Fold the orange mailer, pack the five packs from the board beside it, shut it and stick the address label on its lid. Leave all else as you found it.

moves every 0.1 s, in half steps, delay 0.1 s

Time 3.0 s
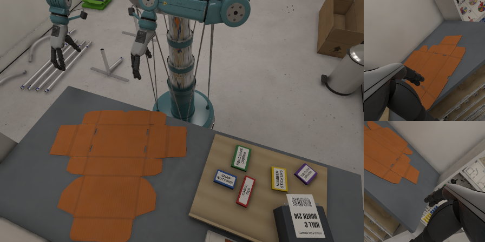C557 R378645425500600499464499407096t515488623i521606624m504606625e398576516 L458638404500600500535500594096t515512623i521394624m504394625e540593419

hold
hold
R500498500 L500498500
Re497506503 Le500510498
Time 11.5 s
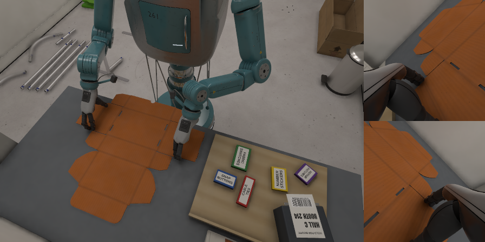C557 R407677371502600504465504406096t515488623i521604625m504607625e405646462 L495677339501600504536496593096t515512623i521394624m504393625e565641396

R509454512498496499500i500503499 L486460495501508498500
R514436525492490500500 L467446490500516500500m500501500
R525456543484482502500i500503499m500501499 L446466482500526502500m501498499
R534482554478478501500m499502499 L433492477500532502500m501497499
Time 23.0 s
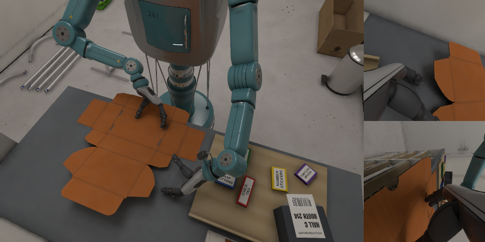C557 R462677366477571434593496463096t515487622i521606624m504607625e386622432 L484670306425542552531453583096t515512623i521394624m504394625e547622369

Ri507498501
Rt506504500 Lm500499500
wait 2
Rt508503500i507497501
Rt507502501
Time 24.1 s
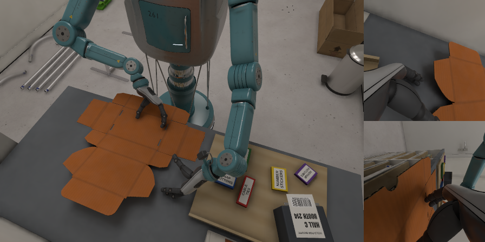C557 R462677366477571434593496463096t515489622i521607624m504607625e386622432 L484669306425542552531453583096t515512623i521394624m504394625e547622369

Rt508503500
Ri506496501
hold
Ri506495501
hold
Ri505493502 L493502498
Ri505491503 L464502496
Ri505489503 L434502500
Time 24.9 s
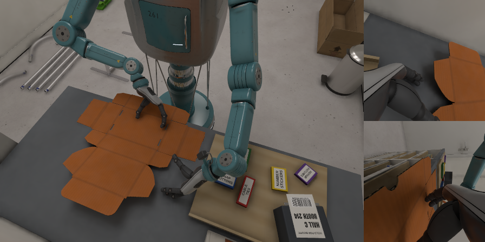C557 R462677366477571434593496463096t515489622i521607623m504607625e386622432 L484670306425542552531453583096t515512623i521394624m504394625e547622369

Ri505488504 L428494517498502500500
Ri504486504 L439482535496500501500
Ri504484504 L459466553493500504500
Rt507502501 L476454563489500505500m500501500
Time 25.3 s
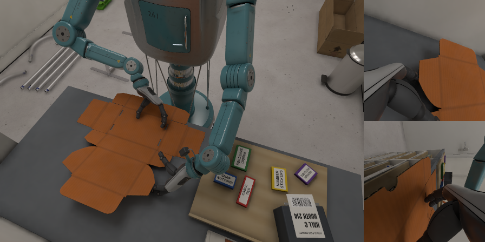C557 R463677366477571434593496463096t515489622i521605624m504607625e386622432 L471668310425542551531455583096t515512623i521394624m504393625e543625371

L488452569485500506500e565540548
L493450572482502509500
L503452571478502511500
Rt506503501 L516454572476502512500
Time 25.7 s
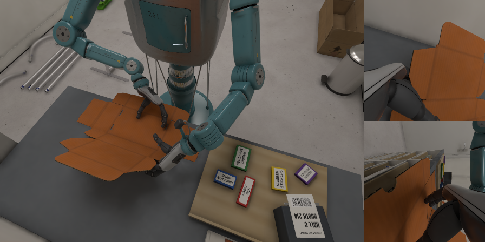C557 R463677366478571433593495464096t516488622i521602625m504607625e386622431 L468658323423545546532465588096t515512623i521394624m504394625e556634381

R491520504499502506500 L524464574476502510500
R491520504496502507500 L527474576478502510500i501502501
R491522506494502508500 L527488578478502510500
R491522506492502508500 L528502580478502510500
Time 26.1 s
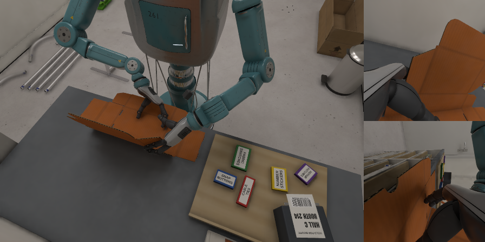C557 R463677366477569431593495463096t516489622i521603625m504607625e387624433 L472651339420547538534483592096t515512623i520393624m504394625e569638395

R491522504492502508500t506503500 L528514580478502510500i502503501
R491520504492502508500t506503500 L529526575478502510500m501501500
R491520504494502508500 L528538571480502509500
R493520504494502508500t505502501 L524550566480502509500
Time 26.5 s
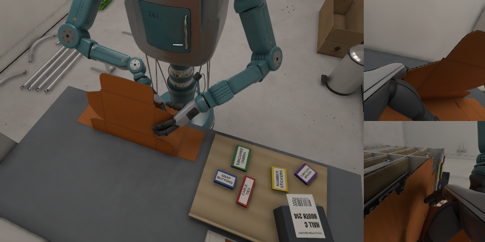C557 R463677366474561425593495463096t515490622i521602625m504607625e388627436 L478653355417547530535502594096t515512623i522395625m503391625e580639412

R493520504492502508500 L521558561482502509500i499499500m501504501
R493520504492502508500e508510506 L518558549485502506500
R492520502494502508500t505502500 L511538528m500505501
R492520502494502508500 Li499499500m499509502
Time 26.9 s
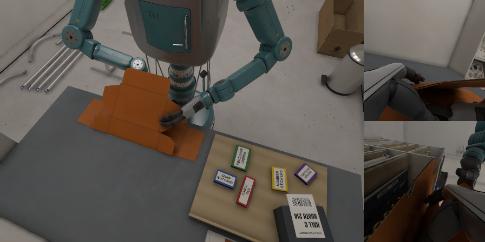C557 R463677367472554420593494463096t515490622i521602625m504607625e389629438 L483663368415546524535517592096t515512623i522395624m505388624e590634420

R490520502492502508500 L499508504m498512503
R492520502492502508500 Lm497514503
R492520500494502510500 Li500499500m497515503
R492518500494502510500 Lm497517503
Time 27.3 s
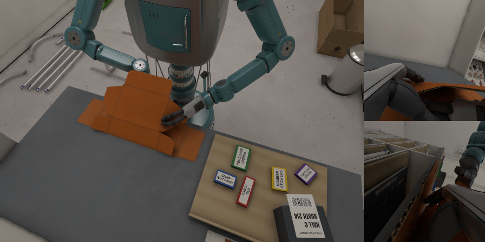C557 R463677367470546416593493464096t514491622i521602625m504607625e391632440 L483665369414546523535519592096t515512623i521395625m506386624e591634420

R490520500492502508500 Lm497518503
R490520500494502508500 L498500499m497519503
R491518498498502507500 L489474478511502495500m497519502e479516497
L478450452521502493500m498518502
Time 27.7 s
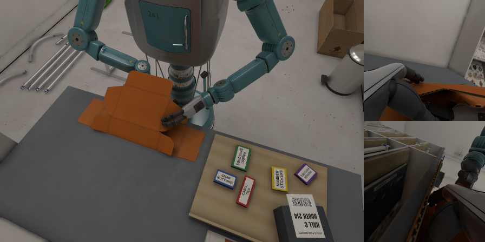C557 R463678367469538413593493464096t514491622i521602625m504607625e392634442 L483664368414546523535519592096t515512623i521394624m505389625e591634419

L470444429526500490500m499514501
R489516498 L468448417526500488500m500507500
L469462413526500488500m501500500
R489516498507502502500 L469476415524498490500m501496500
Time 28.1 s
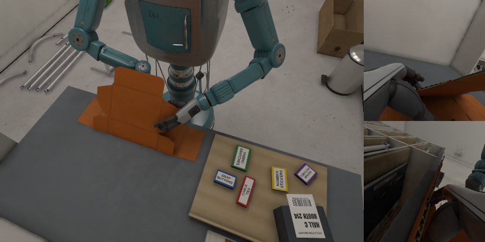C557 R463678367469536412593493464096t514491622i521601625m504607625e392634442 L478654356417547531536502593096t515512623i521394624m502407626e581639411

R489514497518502500500 L471490425521498493500m501493500
R488512495532502494500 L475500432518500491500m501492499
R488512495539502491500 L486508427518500491500m501492499
R488512495539502491500 L503514421518498491500m500494499
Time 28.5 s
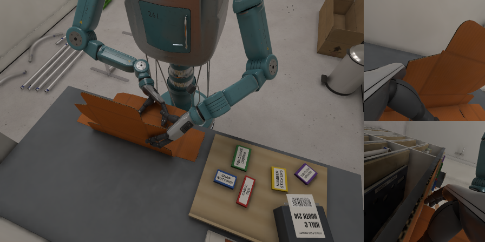C557 R463677367470546416593494464096t514491622i521601625m504607625e391632441 L472651340420546539536484592096t515512623i521394624m504400626e570638395

R491514496539500493500e484462461 L538514427515498494500m500496500
R491514496539500493500e485458456 L567510438m500498500
R491514496539500493500e486456458 L587506450503500497500
R491516498541500490500 L585504461501500498500
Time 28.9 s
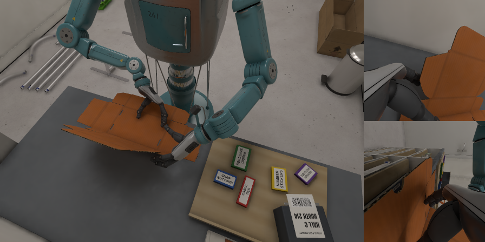C557 R463677366476567430593495463096t515491622i520600625m504607625e387625434 L479653325422545543535473590096t515512623i521394624m504394625e567633385

R491516498541500490500 L554500479
R492516500537498493500 L519502493
R492516502526498498500 L501502498
hold
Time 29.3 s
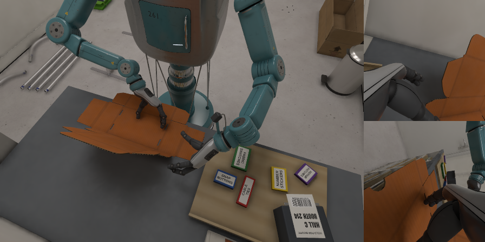C557 R463677365483584448593496463096t515491622i520600626m504607625e385615426 L491653320422545544535472590096t515512623i521394624m504394625e572630385

Ri506489502
hold
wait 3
L498502500
Ri506489502
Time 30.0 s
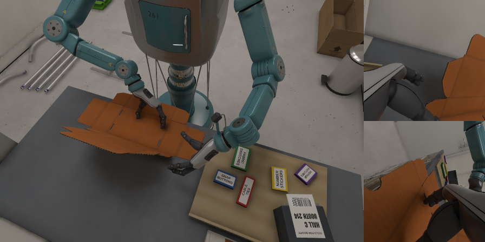C557 R462677365484586451593496463096t516491622i520600625m504607625e384614425 L491653320422546544534472590096t515512623i521394624m504394625e572630385

hold
L500500500
hold
hold
Ri506489502
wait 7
Ri507489502
hold
hold
hold
hold
hold
Ri506489502
hold
hold
hold
hold
hold
R475498500520500499500i505489502 L511504510489510497500
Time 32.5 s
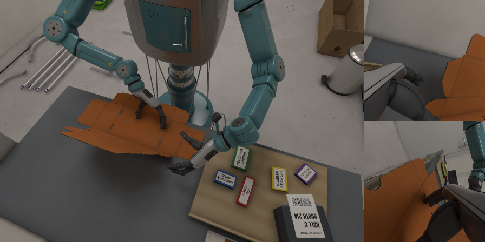C557 R462677365484586451593496462096t516491622i521600625m504607625e384614425 L491653321422546544534472590096t515512623i521394624m504394625e572630385

R453478491534500494500 L521506520478520495500
R435478477535500492500t499498501 L524506521476522494500
R432486473531500491500t497497501i498505500e485390463 L522506521478520495500
R432494473526500490500t496497501i496513498e498392459 L521506520480520495500
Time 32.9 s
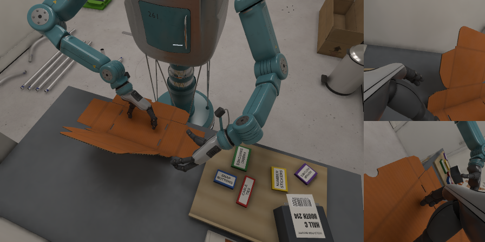C557 R451674362489595472593499462095t518489623i526592627m504607625e379596419 L496655325431556546546485587096t515512623i521394624m504394625e576630387

R440500473521502493500i496513497e507422469 L519504518483518496500
R448504473517504494500i497508497e505468486 L516506517483516496500
R458508479517502494500 L516504515483514496500
R473522490511500493500 L519506518480518495500
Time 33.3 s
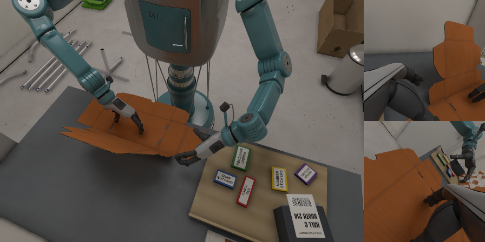C557 R440675358493598483592500460096t515488623i522603625m504607625e380586416 L500656328438564546555494583096t515512623i521394624m504394625e578629388

R489536498505500497500 L524508523476524494500
R498528500502500500500 L527508526473526492500
L527508528473524492500
R498520500i500506498m500500501 L527510526473524492500
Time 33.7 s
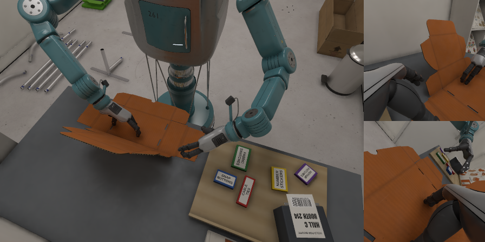C557 R438678357497599486592498461096t515487623i521601626m504606625e379592418 L505658333449575543568505573096t515512623i521394624m504394625e582628390

Ri500507498 L527508524473526492500
L527508524473526492500
Ri500505498 L527510526473526492500
Ri500501500 L527510526473526492500
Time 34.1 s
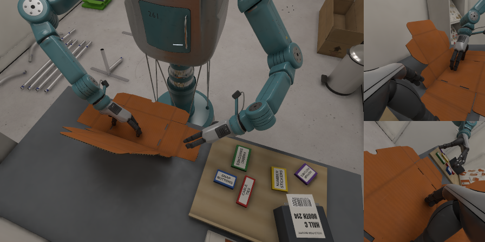C557 R438678357497599486592497461096t515487623i521608623m505606625e379592418 L512660339461585534581514557096t515512623i521394624m504394625e588626394

Ri500498501m499501502 L527510526474526494500
Rt500502501 L527510526474524494500
Rm499502502 L525508527473524492500
Rt500503501m498502501 L527510526473526492500
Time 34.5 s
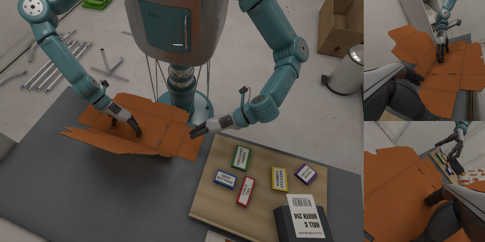C557 R438678357497599486592497461096t516487623i521606624m505605625e379592418 L518662345471593522591519538096t515512623i521394624m504394625e593624399

L527510526473526492500
R499520502 L527510528473524492500
Rt499503501 L524512531474524494500
L507518548478522503500
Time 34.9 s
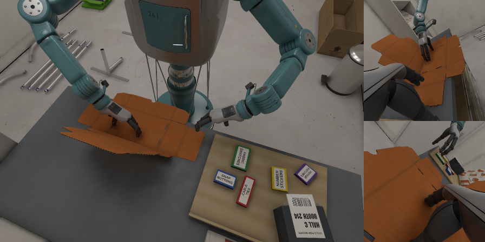C557 R438678357497599486592497461096t515487623i521606624m504606626e379592418 L524664351479598507597519516096t515512623i521394624m504394625e599621404

Rm498502500 L489524564485518514500
Rm498503500 L469528577492512525500
L456530581497506532500
L448530585500504533500
